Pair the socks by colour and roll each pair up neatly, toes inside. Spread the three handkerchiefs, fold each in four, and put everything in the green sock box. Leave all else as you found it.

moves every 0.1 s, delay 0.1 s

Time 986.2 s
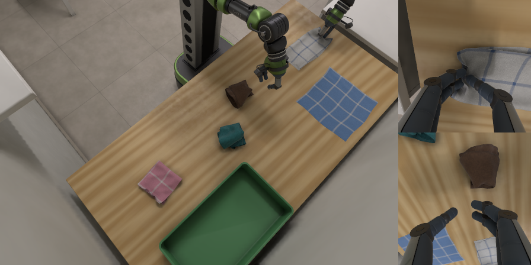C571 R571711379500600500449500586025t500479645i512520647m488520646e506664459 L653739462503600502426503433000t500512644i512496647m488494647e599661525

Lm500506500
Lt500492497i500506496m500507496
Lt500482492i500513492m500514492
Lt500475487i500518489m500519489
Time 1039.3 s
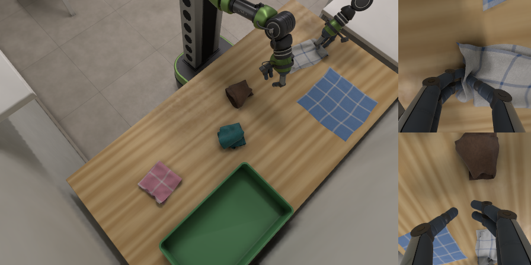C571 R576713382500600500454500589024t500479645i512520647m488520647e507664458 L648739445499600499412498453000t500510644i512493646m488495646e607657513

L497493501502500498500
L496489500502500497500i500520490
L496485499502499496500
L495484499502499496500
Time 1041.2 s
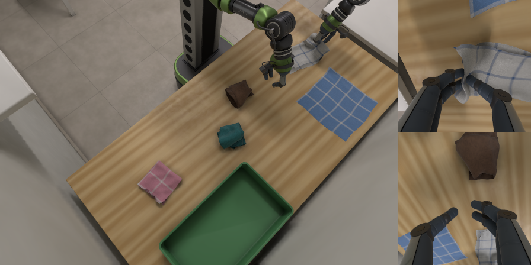C571 R576713382500600500454500589024t500479645i512520647m488520647e507664458 L643728443509599506413510452000t500510644i512493647m488495647e600659516

R495498498500501500500 L488491497501501497500
R493498498 L484489496501501497500
R492498497 L481488494502500496500
R492498496499501501500 L479489493502500496500
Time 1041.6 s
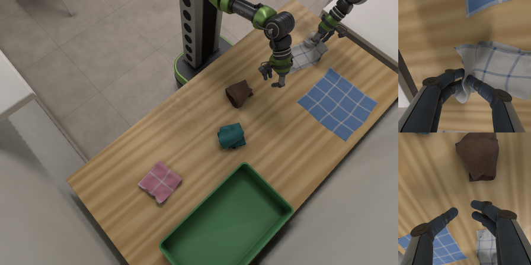C571 R575712381500600500455500589024t500479645i512520647m488520647e506664458 L639725442512599506413514453000t500510644i512493647m488495647e597660517

R492498496 L478490491502500495500
R491498496 L477491489503500495500
R491498496500501500500 L477494488503500494500
R490498496 L476497488503500494500
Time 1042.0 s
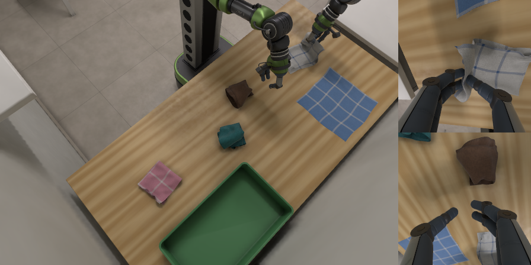C571 R572712380499600500455500590024t500479645i512520647m488520647e506664459 L632722439517598509413519454000t500510644i512493647m488495647e595660517

R490498495 L477500488504500493500
R489497495500501500500 L477504488504500492500
R490497495 L478507489504500492500
R491497496500501500500 L479511490504500492500
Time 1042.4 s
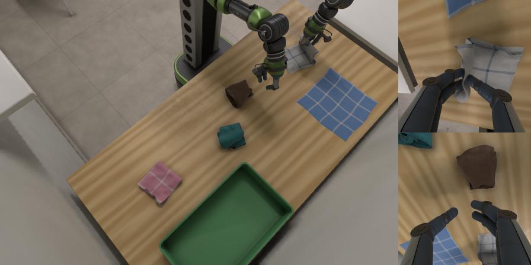C571 R569712378500600500456500590024t500479645i512520647m488520647e505664459 L625722435525596514415528455000t500510644i512493647m488495647e592660515

R491498496 L480514491504500492500
R491498496500501500500 L481517491504500491500
R491498496 L482518491505500491500
R491497496500501500500 L483518491505500491500t500477488
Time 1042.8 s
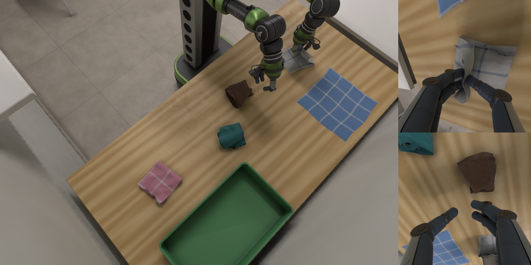C571 R566711376500600500457500590024t500479645i512520647m488520647e505664460 L618727431534592519419539456000t500510644i512492647m488495647e590659511

R490497496 L484517493505500491500
R489497495500501500500 L486517494504501492500
R489497495 L489514496503501493500
R490497496499501500500 L492511497502500495500
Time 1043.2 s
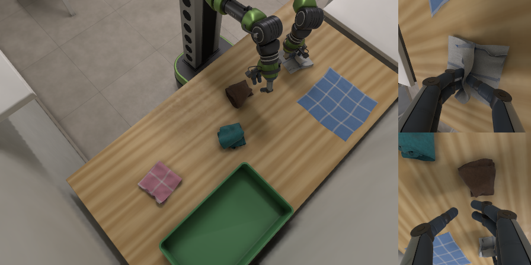C571 R562710374500600500458500591024t500479645i512520647m488520647e505664460 L612734428545586524424551460000t500510644i512492647m488495647e587657505

R493498498 L496506499501500497500
hold
hold
hold
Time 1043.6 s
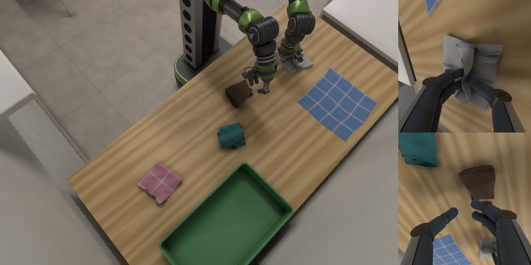C571 R560710373500600500459500591024t500479645i512520647m488520647e505664460 L611736427548584526426554461000t500510644i512492647m488495647e586657503

hold
hold
hold
R501499501
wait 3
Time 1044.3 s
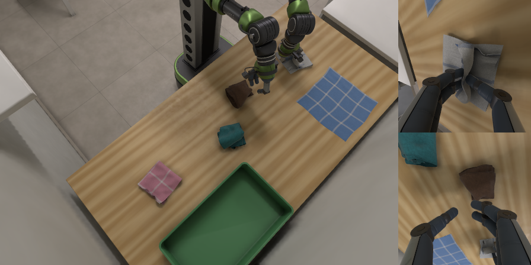C571 R560710373500600500459500591024t500479645i512520647m488520647e505664460 L611736428548584526426554461000t500510644i512492647m488495647e586657503

hold
L499500500497500505500t500478488m500519490
L498501500495499510500t500486493i500512493m500510494
L498500500492499514500t500501499i500498498m500496498
R500499502 L498499500491500515500t500510501i500488500m500487500
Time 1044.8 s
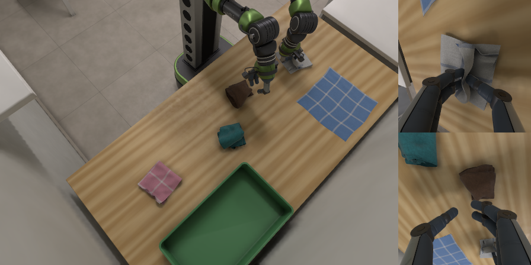C571 R560710373500600500459500591024t500479645i512520647m488520647e505664460 L610736427540589522422546458000t500510644i512492646m488493646e587657505

L498499500491500515500t500513502i500487500m500485500
L498499500491500515500m500488501
L498500500492500515500t500504501i500496501m500495501
L497500499492500516500i500499500
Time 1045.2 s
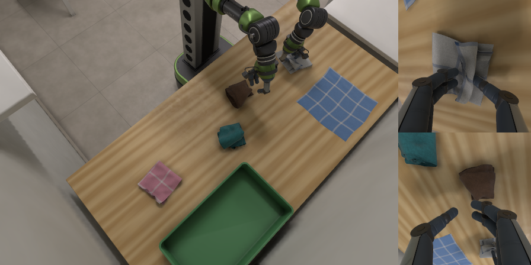C571 R560710373500600499459500591024t500479645i512520647m488520647e505664460 L609736427526596513416529454024t500521645i512480646m488480646e589658509

L497501499491500516500
L498501500491500516500
L499501501491500515500
L499500500492500515500
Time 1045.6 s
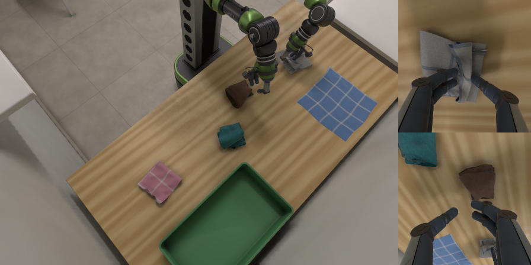C571 R560710373500600500459500591024t500479645i512520647m488520647e505664460 L608737426507600504412508453024t500521646i512480646m488480647e591659511

L497499499493500512500
L494499497495500508500
L492499497497500504500
L491499496499500502500
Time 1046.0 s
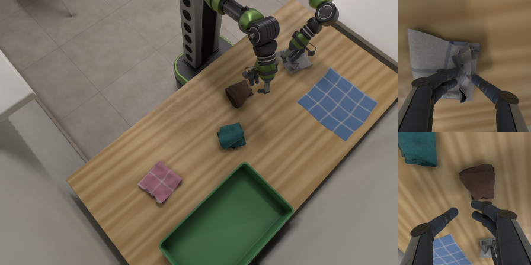C571 R560710373500600499459500591024t500479645i512520647m488520647e505664460 L606737425493600496412492453024t500521646i512480646m488480647e593659512

L490499496
L490499496
L490500496
L490500496
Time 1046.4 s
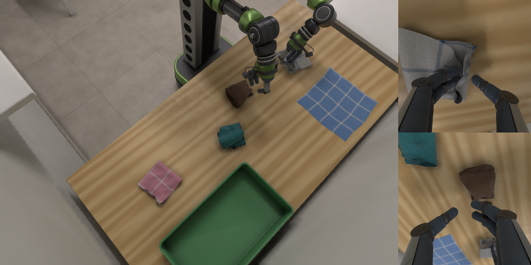C571 R560710373500600499459500591024t500479645i512520647m488520647e505664460 L603737423493600496412492453024t500521646i512480646m488480647e592659511

L490500496
L490499496
L491499496
L491499496
